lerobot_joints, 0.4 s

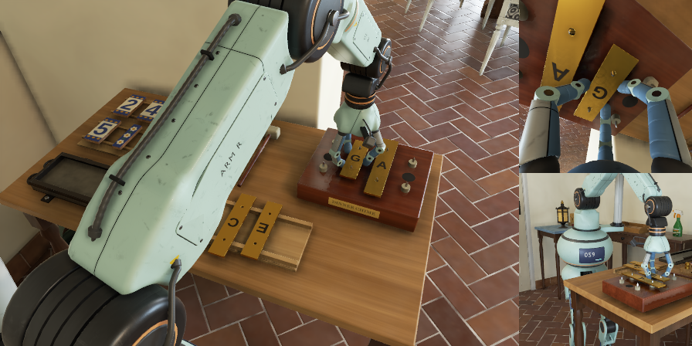R joints -9 50 73 -2 50 -97, 598 99 73, 1 0 -100, -30 95 0, 43, tips 0 -33 147, 24 14 146, -24 14 146. Torso joints 292. Base. Camera -37 -237 693, 51 51 -69, 67 -74 -5
{"j1.pos": -9.1, "j2.pos": 49.6, "j3.pos": 73.4, "j4.pos": -1.5, "j5.pos": 49.7, "j6.pos": -97.5, "grip.pos": 30, "thumb_x.pos": 0.0, "thumb_y.pos": -33.0, "thumb_z.pos": 146.7, "index_x.pos": 23.6, "index_y.pos": 14.0, "index_z.pos": 145.6, "middle_x.pos": -24.2, "middle_y.pos": 14.1, "middle_z.pos": 145.9, "t1.pos": 291.9, "forward.pos": 0.0, "left.pos": 0.0, "turn_left.pos": 0.0}

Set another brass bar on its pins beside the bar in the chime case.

{"j1.pos": -9.2, "j2.pos": 49.7, "j3.pos": 73.3, "j4.pos": -1.5, "j5.pos": 49.6, "j6.pos": -97.4, "grip.pos": 32, "thumb_x.pos": 0.0, "thumb_y.pos": -35.3, "thumb_z.pos": 146.6, "index_x.pos": 25.6, "index_y.pos": 14.8, "index_z.pos": 145.6, "middle_x.pos": -26.1, "middle_y.pos": 15.7, "middle_z.pos": 145.8, "t1.pos": 291.9, "forward.pos": -0.1, "left.pos": 0.0, "turn_left.pos": 0.0}
